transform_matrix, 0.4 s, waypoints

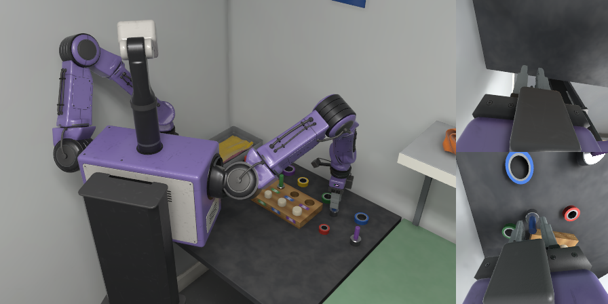R 440 -486 61, 0 0 -100, -99 11 0, 34. L 361 100 168, 0 0 -100, -48 -88 0, 20. Base. Camera -874 -492 1159, 79 24 -57, 28 -96 -2
right matrix: -0.113 -0.994 -0.003 0.440 -0.994 0.113 0.000 -0.486 0.000 0.003 -1.000 0.061; gripper: 0.034
left matrix: 0.879 -0.476 0.001 0.361 -0.476 -0.879 0.001 0.100 0.001 -0.001 -1.000 0.168; gripper: 0.020
base: 0.000 0.000 0.000

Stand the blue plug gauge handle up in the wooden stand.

right matrix: -0.117 -0.993 -0.001 0.439 -0.993 0.117 0.000 -0.486 0.000 0.001 -1.000 0.050
left matrix: 0.879 -0.476 0.001 0.361 -0.476 -0.879 0.000 0.100 0.000 -0.001 -1.000 0.168
